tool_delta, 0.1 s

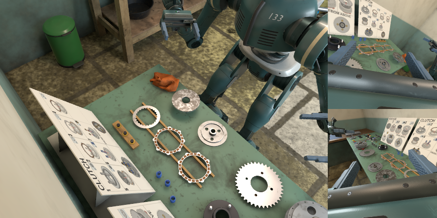R 68 645 793, 17 7 -98, -97 -15 -18, 110. L 408 664 380, -99 7 9, 7 -27 96, 110. Base. Camera 889, 0 81 58, 100 0 0

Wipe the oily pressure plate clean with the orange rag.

R500500499 L500501500 B517522506
